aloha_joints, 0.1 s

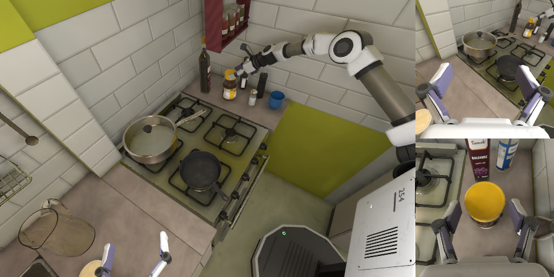R joints 121 30 61 45 -20 104, 802 -506 174, 77 9 -64, 11 -99 0, 75. L joints 162 54 109 54 -31 56, 596 339 334, 67 -71 -22, -72 -69 2, 96. Torso joints 653. Camera 424 315 773, 34 -50 -80, -84 -54 -2
[2.831, 0.935, 1.906, 0.949, -0.546, 0.976, 1.00, 2.111, 0.523, 1.061, 0.783, -0.350, 1.817, 0.78, 0.653]

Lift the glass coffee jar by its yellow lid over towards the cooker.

[2.836, 0.940, 1.908, 0.942, -0.544, 0.980, 1.00, 2.028, 0.491, 0.956, 0.818, -0.380, 1.833, 0.78, 0.653]
